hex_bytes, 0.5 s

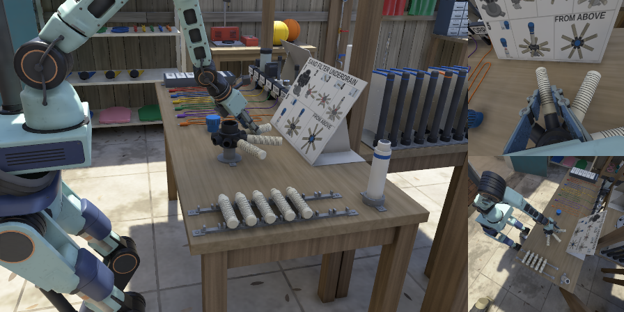R 69 450 1192, 53 76 38, 59 0 -81, 26. Base. Camera 534, 1 42 91, 100 -2 0

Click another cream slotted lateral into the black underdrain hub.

75980276A7F98197F5FFF804803802
